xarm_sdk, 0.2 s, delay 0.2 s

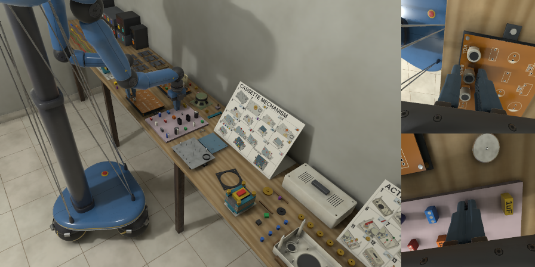R 500 -134 18, -1 1 -100, 100 2 -1, 3. L 325 92 37, 0 0 -100, 100 1 0, 25. Base. Camera -253 -1360 1068, 46 60 -65, 82 -58 4
right.set_servo_cartesian([499.5, -134.1, 18.1, -179.6, -0.6, 91.0])
right.set_gripper_position(29)
left.set_servo_cartesian([324.9, 92.4, 36.6, 179.8, -0.1, 90.6])
left.set_gripper_position(222)
base.move(0.0, 0.0, 0.0)

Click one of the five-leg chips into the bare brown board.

right.set_servo_cartesian([501.7, -134.5, 18.2, -179.8, -0.6, 91.0])
right.set_gripper_position(0)
left.set_servo_cartesian([327.0, 92.1, 95.2, 179.8, -0.1, 90.6])
base.move(0.0, 0.1, 0.0)
